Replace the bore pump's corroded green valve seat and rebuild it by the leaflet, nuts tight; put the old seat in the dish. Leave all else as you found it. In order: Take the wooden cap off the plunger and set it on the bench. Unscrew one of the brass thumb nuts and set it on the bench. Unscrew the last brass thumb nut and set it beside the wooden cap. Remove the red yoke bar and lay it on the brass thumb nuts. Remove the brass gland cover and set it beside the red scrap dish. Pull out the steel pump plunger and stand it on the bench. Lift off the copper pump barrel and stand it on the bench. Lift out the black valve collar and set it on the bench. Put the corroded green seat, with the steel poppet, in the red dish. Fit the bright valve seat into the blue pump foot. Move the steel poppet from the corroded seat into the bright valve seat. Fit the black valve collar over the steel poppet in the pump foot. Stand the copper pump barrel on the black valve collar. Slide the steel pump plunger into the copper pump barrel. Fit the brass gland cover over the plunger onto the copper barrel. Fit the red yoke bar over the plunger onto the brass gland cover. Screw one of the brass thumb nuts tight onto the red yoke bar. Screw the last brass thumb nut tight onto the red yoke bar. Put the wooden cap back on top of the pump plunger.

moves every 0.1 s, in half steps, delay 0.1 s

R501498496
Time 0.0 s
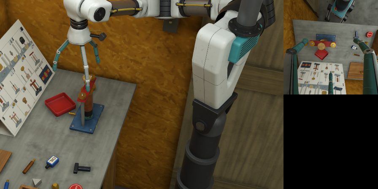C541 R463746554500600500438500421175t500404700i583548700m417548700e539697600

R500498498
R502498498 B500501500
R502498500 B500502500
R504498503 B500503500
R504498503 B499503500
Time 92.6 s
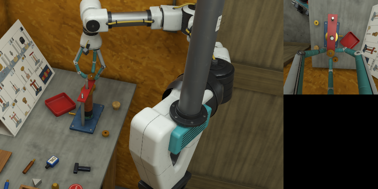C541 R471767579500600500444500583038t500475699i522512699m478513699e562690567

R499496496500638500500
R501496496500638500500
R500496498502638500500e500502500
R500500498502638500500
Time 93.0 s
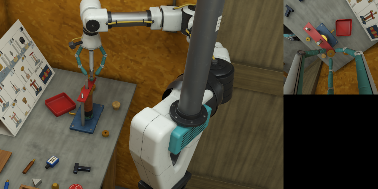C541 R471767579500600500518500598038t500475699i522512699m478513699e562691567

R500504498502638500500
R501508496500638500500
R501508496500636500500
R501506496500604500500
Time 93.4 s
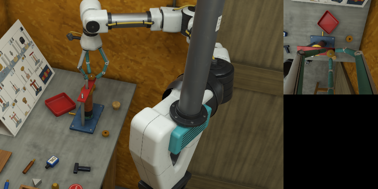C541 R471769579500600500576500565038t500475699i522512699m478513699e562693566

hold
hold
hold
hold
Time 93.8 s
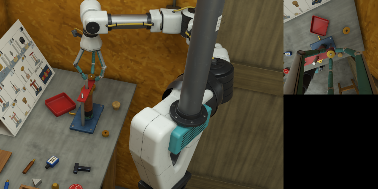C541 R471769579500600500590500543038t500475699i522512699m478513699e562694566

hold
Rt500504500i497498500m503498500
R501498496500498500500i496498500m504498500e504494501
R501498496500492500500t500505500
R500496498500482500500t500504500i496498500m504498500
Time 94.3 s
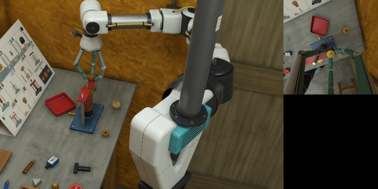C541 R471769579500600500589500545029t500480699i518510699m482511699e562693566

R500496498500464500500t500505500
R501496496500444500500t500499500i501500500m504498500
R501496496500414500500t500505498i494496498m507496498
R501496496500390500500t500516494i481488492m519490492e502496500
